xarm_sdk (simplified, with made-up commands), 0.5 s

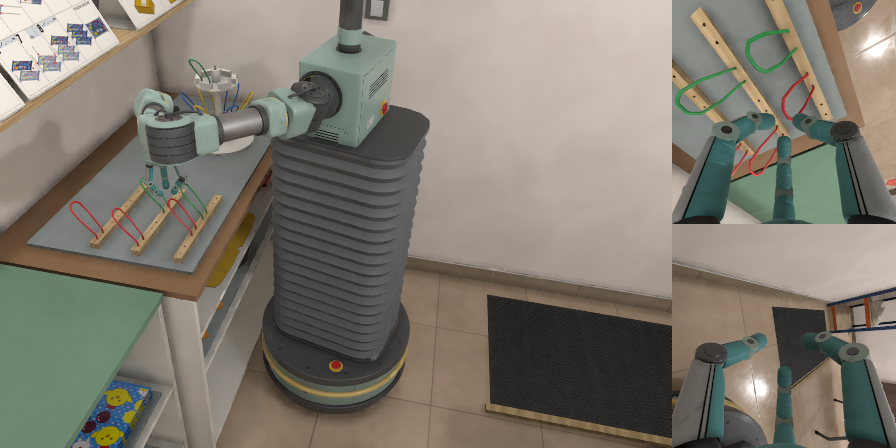R -90 -394 469, -63 -53 -57, -78 42 47, 45, tips 0 -31 147, 27 15 146, -27 16 147. L 381 364 926, 0 0 -100, -98 -21 0, 24, tips 0 20 147, 17 -10 146, -17 -10 146. Base. Camera -494 1366 1781, 29 -75 -60, -92 -39 5
right.set_servo_cartesian([-89.6, -393.9, 468.8, 140.7, -42.6, -89.2])
right.set_gripper_position(272)
right.move_thumb(0.0, -30.6, 147.0)
right.move_index(26.7, 15.3, 146.4)
right.move_middle(-26.5, 15.8, 146.9)
left.set_servo_cartesian([380.7, 364.3, 926.4, 179.8, -0.1, -77.9])
left.set_gripper_position(144)
left.move_thumb(0.0, 20.0, 146.7)
left.move_index(17.5, -10.3, 146.5)
left.move_middle(-17.3, -9.8, 146.4)
base.move(0.0, 0.0, 0.0)

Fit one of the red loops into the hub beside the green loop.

right.set_servo_cartesian([-89.6, -394.0, 468.7, 140.7, -42.5, -89.2])
right.set_gripper_position(271)
right.move_index(26.4, 15.6, 146.0)
right.move_middle(-27.0, 16.1, 146.5)
left.set_servo_cartesian([381.9, 362.6, 917.4, 179.8, -0.1, -77.8])
left.set_gripper_position(142)
left.move_thumb(0.0, 19.7, 146.8)
left.move_index(17.6, -10.2, 146.4)
left.move_middle(-17.3, -9.4, 146.6)
